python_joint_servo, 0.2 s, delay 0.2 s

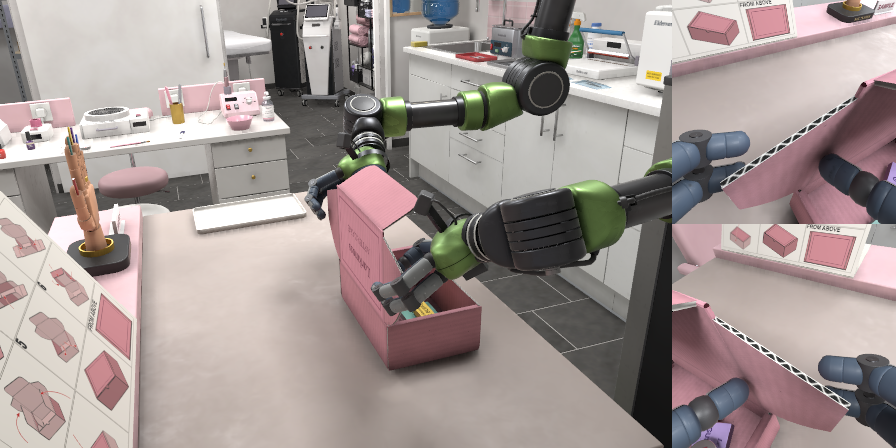R joints 10 4 86 65 -87 24, 605 -139 148, 72 43 -55, 52 -86 1, 45, tips 0 -32 129, 12 30 130, -12 30 131. L joints 8 6 84 64 -87 24, 612 115 149, 70 -46 -55, -56 -83 -1, 45, tips 0 31 130, 12 -30 131, -12 -30 131. Torso joints 779. Base. Camera 862 741 527, -27 -88 -39, -95 31 -5
right.servo_j([0.183, 0.067, 1.507, 1.129, -1.517, 0.422])
right.gripper.move(0.045)
right.move_thumb(0.000, -0.032, 0.129)
right.move_index(0.012, 0.030, 0.130)
right.move_middle(-0.012, 0.030, 0.131)
left.servo_j([0.133, 0.099, 1.473, 1.125, -1.512, 0.418])
left.gripper.move(0.045)
left.move_thumb(0.000, 0.031, 0.130)
left.move_index(0.012, -0.030, 0.131)
left.move_middle(-0.012, -0.030, 0.131)
torso.move(0.779)
base.move(0.000, 0.000, 0.000)

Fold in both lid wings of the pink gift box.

right.servo_j([0.111, -0.032, 1.621, 1.144, -1.282, 0.592])
right.gripper.move(0.044)
right.move_thumb(0.000, -0.031, 0.129)
left.servo_j([0.067, 0.004, 1.586, 1.144, -1.291, 0.587])
left.move_thumb(0.000, 0.032, 0.130)
